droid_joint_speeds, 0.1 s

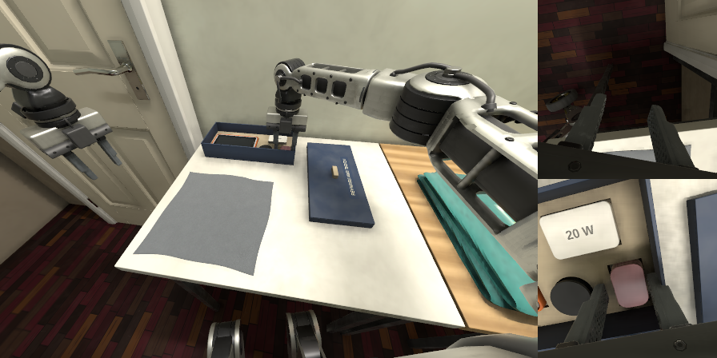R joints 92 12 -97 50 -84 86 -129, 584 -109 39, -1 0 -100, -25 -97 0, 43. L joints 113 58 -114 88 102 -85 81, 478 350 94, 0 -1 -100, 81 -59 1, 46. Torso joints 288. Base. Head -6 46. Camera 120 -8 382, 69 -7 -72, -11 -99 0

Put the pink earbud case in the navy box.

[0.19, 0.02, 0.07, 0.04, 0.07, 0.20, 0.10, 0.56, -0.12, -0.15, 0.14, -0.02, -0.01, -0.01, -0.89, 0.60, 0.000, 0.000, 0.000, 0.00, 0.00, 0.00]
